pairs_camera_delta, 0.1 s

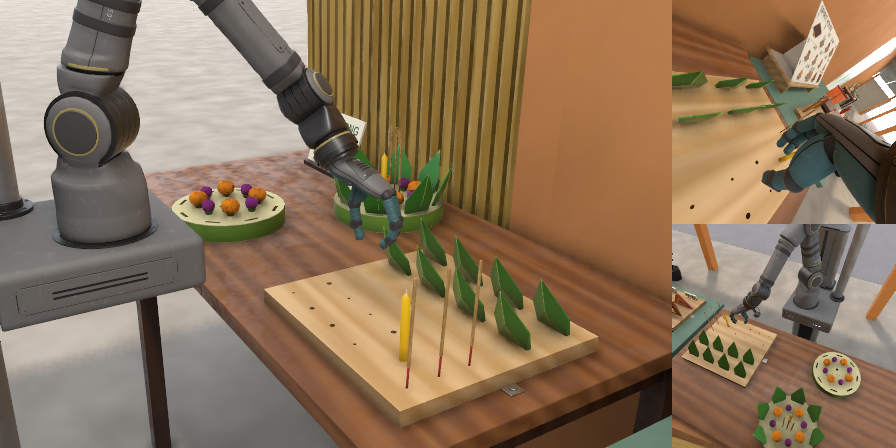R 53 16 1007, 2 95 33, 80 18 -58, 34, tips 13 16 105, 18 63 105, 3 63 105. Base. Camera 507, 0 -93 -36

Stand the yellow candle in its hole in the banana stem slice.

position x=+20 y=+21 z=-69 rotation rx=+0.2 ry=+6.8 rz=+1.9 grip=+1 thumb thumb_x=+0 thumb_y=+0 thumb_z=+0 index index_x=+0 index_y=+1 index_z=+0 middle middle_x=+0 middle_y=+0 middle_z=+0 | base forward=+0 left=+0 turn_left=+0.0
